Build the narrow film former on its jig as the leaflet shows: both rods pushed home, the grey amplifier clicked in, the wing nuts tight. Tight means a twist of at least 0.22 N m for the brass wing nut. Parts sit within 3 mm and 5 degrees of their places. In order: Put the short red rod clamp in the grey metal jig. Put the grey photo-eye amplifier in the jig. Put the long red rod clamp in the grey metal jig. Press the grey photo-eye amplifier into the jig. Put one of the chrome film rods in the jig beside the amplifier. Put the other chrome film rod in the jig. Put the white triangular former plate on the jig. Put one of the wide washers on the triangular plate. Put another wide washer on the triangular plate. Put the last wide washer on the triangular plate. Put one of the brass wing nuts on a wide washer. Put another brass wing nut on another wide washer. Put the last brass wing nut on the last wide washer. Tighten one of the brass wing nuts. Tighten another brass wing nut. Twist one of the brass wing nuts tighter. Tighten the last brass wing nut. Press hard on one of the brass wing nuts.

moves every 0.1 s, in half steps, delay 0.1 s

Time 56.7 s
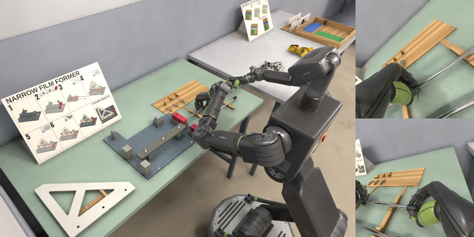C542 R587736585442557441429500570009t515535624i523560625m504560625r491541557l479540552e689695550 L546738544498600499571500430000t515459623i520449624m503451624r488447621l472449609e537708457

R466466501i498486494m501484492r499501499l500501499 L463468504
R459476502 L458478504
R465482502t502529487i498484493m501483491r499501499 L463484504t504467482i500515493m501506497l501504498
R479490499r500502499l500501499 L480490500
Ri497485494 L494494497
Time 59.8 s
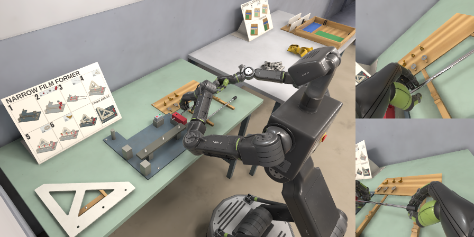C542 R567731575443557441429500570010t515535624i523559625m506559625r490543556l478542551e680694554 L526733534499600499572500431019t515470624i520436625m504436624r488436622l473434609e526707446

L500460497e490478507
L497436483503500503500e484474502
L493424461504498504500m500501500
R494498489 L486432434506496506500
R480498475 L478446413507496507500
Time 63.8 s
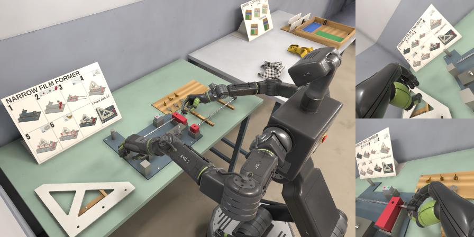C542 R520731527443557442429500570009t515535624i523559625m505559625r490543556l478542551e640704550 L461696419462592505576534445017t515470624i521437625m504437625r488436621l473434609e541642341

hold
hold
R499502499
R494502494
R491502492t501531486i498487495m500481489
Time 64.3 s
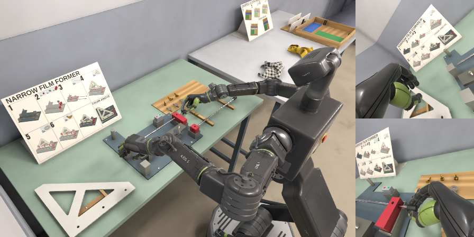C542 R519731527443557442429500570009t515535624i523559625m505559625r490543556l478542551e640704550 L461696419462592505576534445017t515470624i521437625m504437625r488436621l473434609e541642341

R491502489
R491502489
R493502490t501531486i498488496m497482490
R497500494t501530486i498489496
R500500497t501529487i498490497m496484491
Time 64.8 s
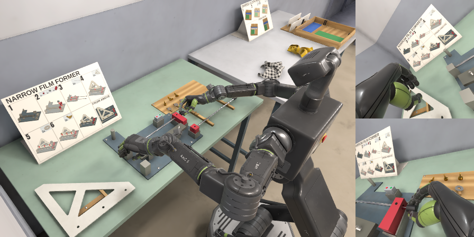C542 R516731524443558442429500570010t515533624i524558624m510559624r490543556l478542551e637706548 L461696419462592505576534445017t515470624i521437625m504437625r488436621l473434609e541642341

Rt501528488i498491497
Ri498492497m495484492
R501500499t501527489m495485492
R496500493i498493497
R491502489i498491497m500484492
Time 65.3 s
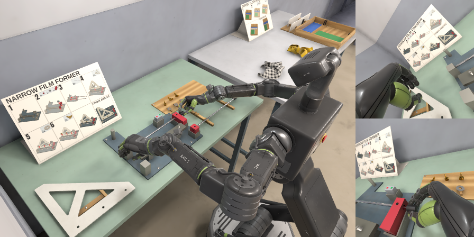C542 R516731524443558442429500570010t514534624i524558625m505559624r490543556l478542551e636706548 L461696419462592505576534445017t515470624i521437625m504437625r488436621l473434609e541642341

R488502486t503529487i498490496m500483491e484500496
R490502488t503531486i498489496m499482490
hold
R498500496
hold
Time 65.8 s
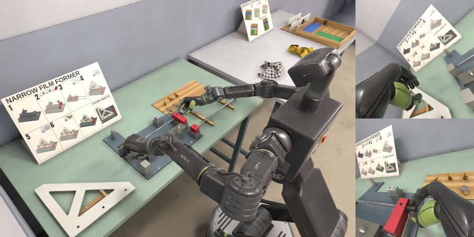C542 R514731522443558442429500570010t514534624i524558624m508558624r490543556l478542551e634706547 L461696419462592505576534445017t515470624i521437625m504437625r488436621l473434609e541642342

hold
Rt502524491i498493498m497487494
Rt501508497i499498499m499495498
Rt500499500i500501500m500501500
Rt500497500i500503500m501503500
Rt500496500i501505500m501505500
